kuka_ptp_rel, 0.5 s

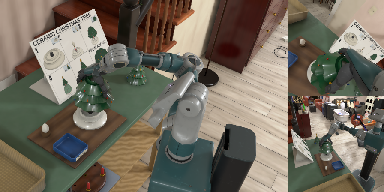R joints -41 91 62 125 74 -87 54, 433 -356 172, -3 1 -100, 94 -34 -3, 96, tips 16 -17 120, 21 115 117, 4 116 119, -13 115 117, -28 108 100. Torso joints 562. Camera 85 654 1075, 10 -75 -65, -97 -23 11

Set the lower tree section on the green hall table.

PTP_REL {A1 3.01, A2 -16.07, A3 8.09, A4 -5.75, A5 -0.72, A6 -7.14, A7 -23.11}
SET_thumb({thumb_x -1.2, thumb_y -0.8, thumb_z -0.5})
SET_ring({ring_x 1.2, ring_y 0.0, ring_z -0.7})
